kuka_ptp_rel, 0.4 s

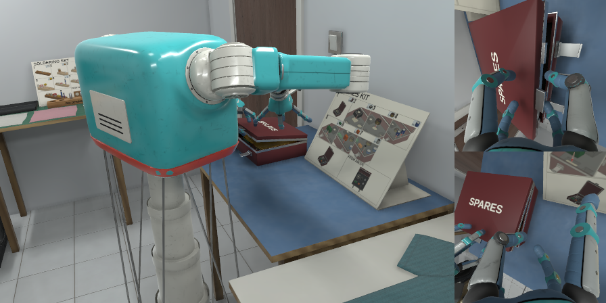R joints 75 34 -78 105 -124 67 55, 472 -16 178, 38 27 -88, -70 -53 -47, 19, tips 0 -16 123, 92 0 112, 0 16 123, -93 0 112. L joints 73 55 -93 115 -136 54 -61, 475 174 123, 46 -18 -87, -82 -46 -34, 64, tips 0 39 123, 39 0 123, 0 -39 123, -39 0 123. Torso joints 525. Base. Camera -512 -917 620, 58 72 -37, 75 -65 -7

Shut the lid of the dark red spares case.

R: PTP_REL {A1 -0.07, A2 -0.05, A3 -0.06, A4 -0.08, A5 -0.08, A6 -0.07, A7 -0.01}
R: GRIP(19.8)
L: PTP_REL {A1 -5.06, A2 -1.80, A3 -1.08, A4 -1.83, A5 -9.26, A6 -1.45, A7 3.82}
L: GRIP(63.8)
L: SET_ring({ring_x 1.1, ring_y 0.0, ring_z 0.2})
